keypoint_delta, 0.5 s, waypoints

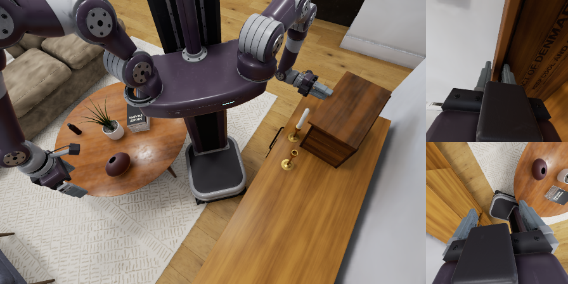R -487 596 203, -1 100 0, -65 -1 76, 94. L 442 761 622, 76 4 -65, -4 100 1, 27. Camera 974, -8 88 47, 100 9 0

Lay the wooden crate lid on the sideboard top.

R499500499503500503501500501 L510500493499500499499500499
